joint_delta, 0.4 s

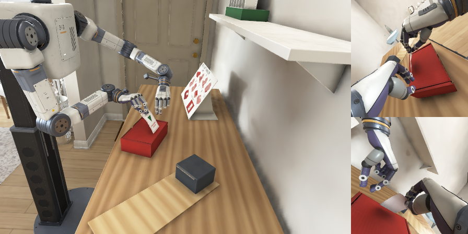R joints 4 -5 -63 92 97 91 -105, 441 25 991, 63 -39 -67, 65 -21 73, 0, tips 15 40 123, 23 51 125, 6 52 124, -10 43 56, -22 42 50. L joints 52 44 -73 86 107 -54 -69, 503 121 952, -1 -15 -99, 3 99 -15, 10, tips 15 -34 124, 23 -59 126, 6 -59 125, -10 -40 66, -21 -39 60. Torso joints 856. Camera 574 -954 1485, 2 89 -46, 100 1 6

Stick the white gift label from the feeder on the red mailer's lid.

R523514444446532551565500t500512495i499493496m500495497r500500501l501499501 L518445461507434521569501t500500500i500501500m500500500r500500500l501500500
